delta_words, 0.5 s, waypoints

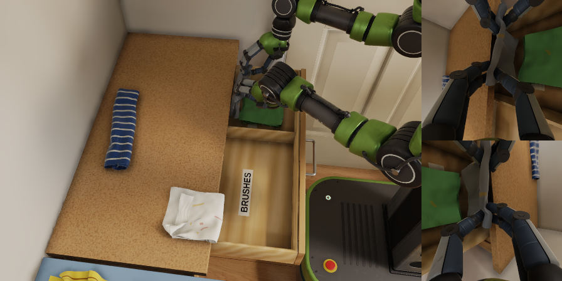R 79 914 898, -73 62 -28, -67 -74 10, 0, tips 0 -15 144, 12 -1 145, -12 0 145. L 67 914 807, -55 57 61, 67 74 -10, 0, tips 0 7 147, 12 -7 148, -12 -6 147. Base. Camera 1697, -2 82 57, 100 3 0

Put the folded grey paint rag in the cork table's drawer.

R right 38 down 47 near 5 tipnear 2 tipright 11t500517492i500487493m500487493 L right 38 down 48 near 5 tipnear 1 tipright 11t500476487i500520490m500518491
